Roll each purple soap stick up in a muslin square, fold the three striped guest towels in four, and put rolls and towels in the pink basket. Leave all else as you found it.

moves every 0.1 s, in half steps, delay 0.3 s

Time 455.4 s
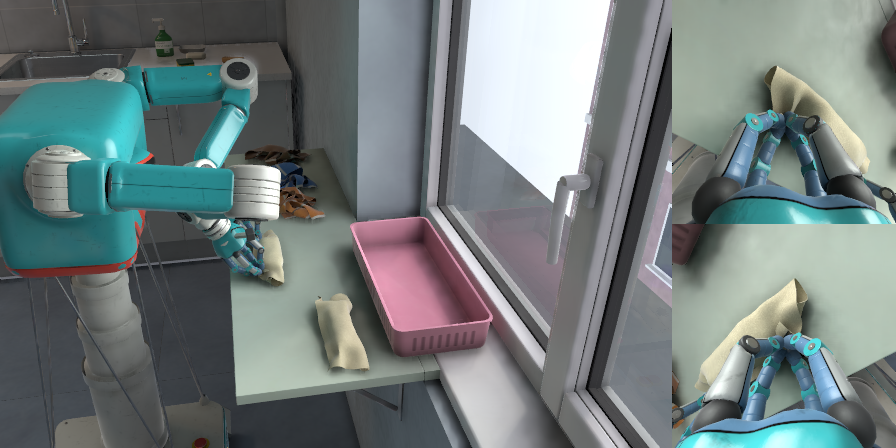C528 R453686547555583510418556486005t500492622i508500624m500511623r496500623e463612488 L450685582556582509581443514000t500507625i506500621m500495624r491500623e438603636

R497498492t500489501i512500500m500509500r485500501 L495504506t500512499i514500503m500486500r491500501
R496496494t500490502i514500501r486500502 L494500504t500512500i515500504m500486501r490500502
R493494496t500496501i507500501r493500501 L493494501t500505501i507500502m500492501r494500501
R493492496i502500501m500502501r498500501 L493492501t500501500i502500500m500498500r498500500
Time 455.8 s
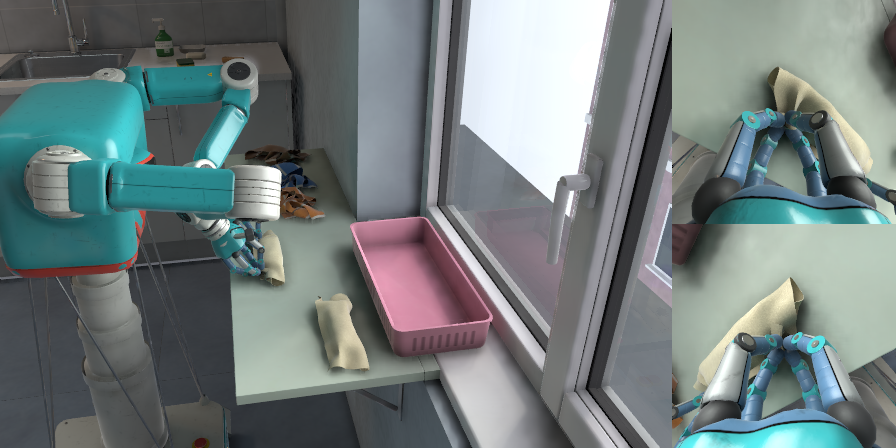C528 R453687546555583510418556486015t500485622i513500622m500514622r487500622e463612488 L449686583555583510582444514014t500515623i513500622m500487622r486500622e438603636

R495494497t500501500i499500500r501500500 L495494502i499500500m500501500
Rt500504498i496500498m500495498r505500498 Lt500499500r501500500
R498498499t500508497i490500496m500490496r510500496
Rt500508497i489500495m500488495r511500495
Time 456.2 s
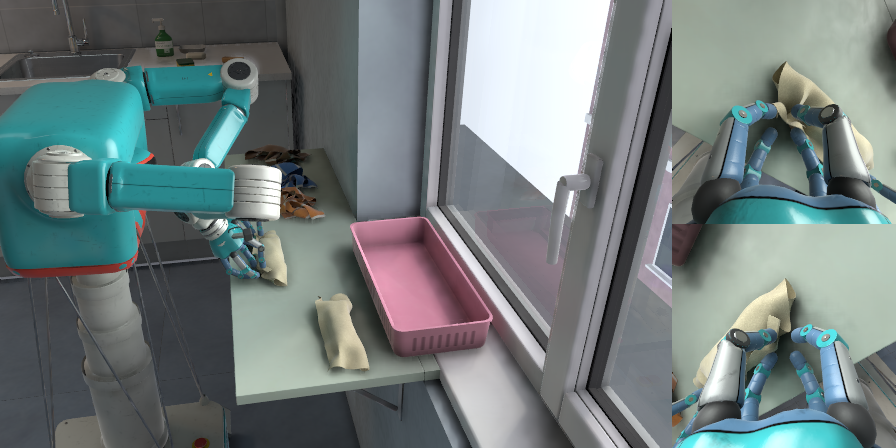C528 R452686545555583510418556486025t500481623i520500623m500519623r480500623e463611488 L448685583555583510582444514026t500520623i520500623m500480623r480500623e438603636

Ri492500497m500492497r508500497
Rt500501500i498500500m500498500r502500500
Ri502500501m500501501r499500501
Rt500498501i503500502m500503502r497500502 Lt500501500i501500500m500499500r499500500
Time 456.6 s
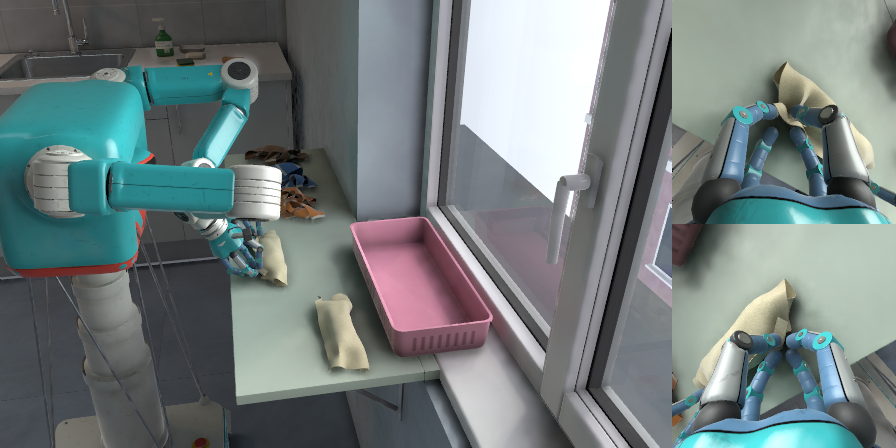C528 R452686545555583510418556486007t500488620i510500619m500509619r490500619e463611488 L448685583555583510582444514025t500519623i519500623m500481623r481500623e438603636

R498490499t500496502i505500502m500505502r495500502 L496490500t500505500i505500500m500495500r495500500
R495480497t500490503i511500503m500512503r489500503 L495480502
R493470496t500484502i517500502m500518502r482500502 L494470504e498474504
R493464496t500484501i517500502m500518502r483500502 L491462504t500501500e497468505
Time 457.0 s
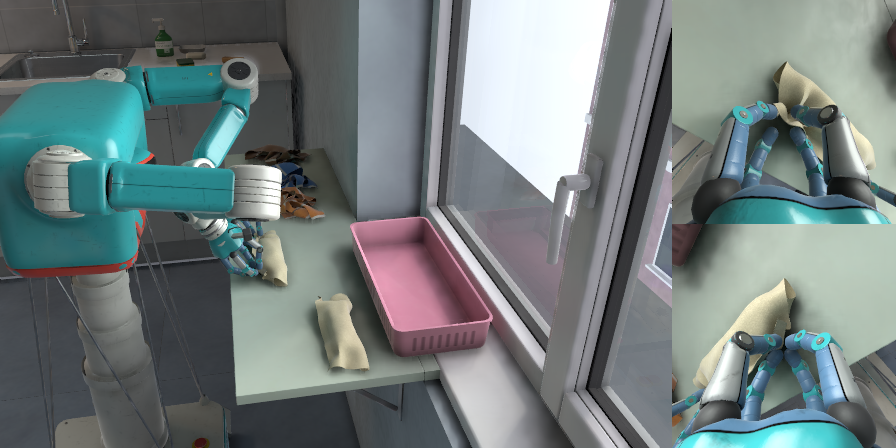C528 R452685545555583509418556486011t500487621i512500621m500511621r488500621e463611487 L447685583555583510582444514027t500520623i520500623m500480623r480500623e438602636

R496464498500500504500 L491460513499500506500e493466523
R499470502498500513500 L496464522498500513500e484464541
R504476506496500516500m500503500r497500500 L496468530496500516500e479460550
R507482508496500518500 L499472533496500521500
